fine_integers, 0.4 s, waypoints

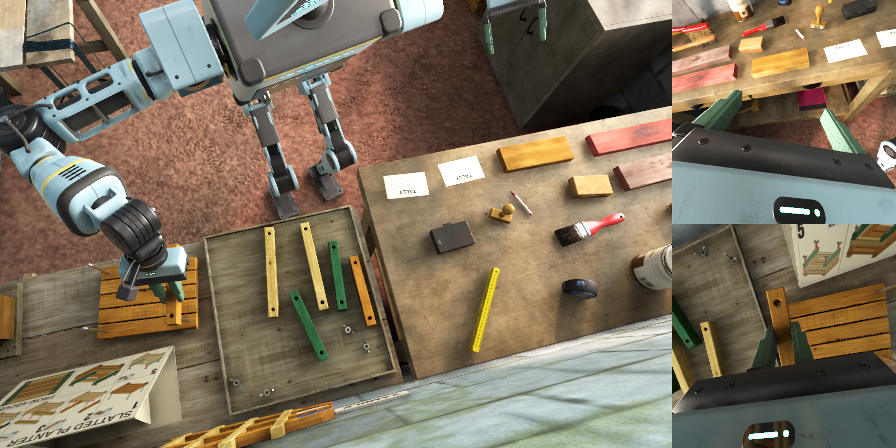R 479 -475 136, 41 -13 -90, -31 -95 0, 21. L 254 520 183, 81 -11 -58, -39 -84 -39, 110. Base. Camera 730 -250 964, -28 17 -94, 44 90 3
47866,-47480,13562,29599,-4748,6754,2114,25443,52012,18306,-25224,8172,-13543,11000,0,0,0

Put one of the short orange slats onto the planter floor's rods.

47947,-47457,12912,29560,-4874,6746,32,25462,52010,18295,-25227,8172,-13538,11000,-17,-12,1
